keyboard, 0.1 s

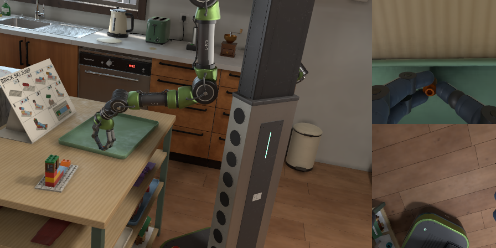R 610 716 2171, 3 100 7, 92 0 -39, 126, tips 0 -75 146, 12 74 147, -12 74 147. L -267 786 1578, 0 100 0, -92 0 38, 4, tips 0 10 145, 12 -9 146, -12 -13 146. Base. Camera 814, 4 38 93, 99 -12 0

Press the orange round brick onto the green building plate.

L> r13 s1 e1 x4
